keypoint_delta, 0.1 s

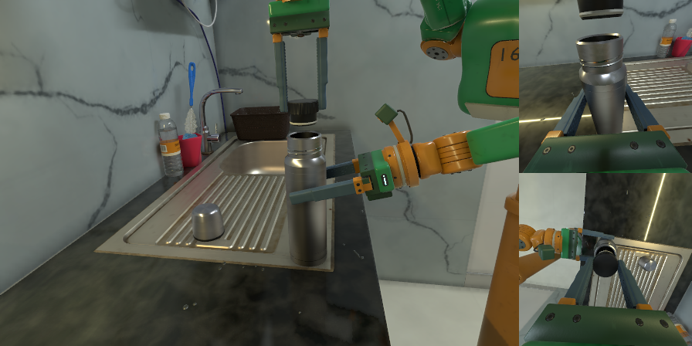R 60 68 473, 0 100 -9, -99 2 16, 45. L 53 206 471, -93 27 24, 25 -1 97, 64. Camera 342, -3 35 94, 100 7 0

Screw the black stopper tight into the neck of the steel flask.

R500502500490500502510500498 L500500500498499491503499510
